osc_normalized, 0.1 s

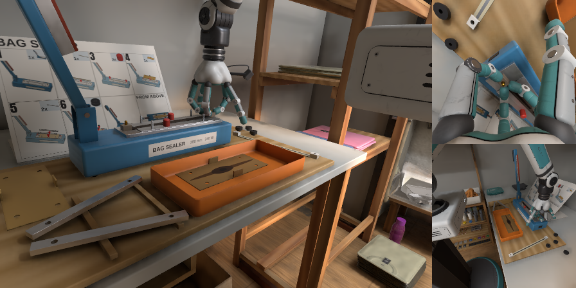R 609 36 90, 0 0 -100, -4 100 0, 17, tips 0 -18 132, 98 -32 141, 9 13 132, -9 13 132, -99 -32 140. Base. Camera 33 494 264, 72 -61 -33, -63 -78 6

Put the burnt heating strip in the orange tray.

[0.000, 0.001, 0.035, 0.000, 0.000, 0.000, 0.97, 0.000, 0.000, 0.000, -0.011, 0.004, 0.006, 0.000, 0.000, 0.000, 0.000, 0.000, 0.000, 0.016, 0.004, 0.009, 0.000, 0.000, 0.000]
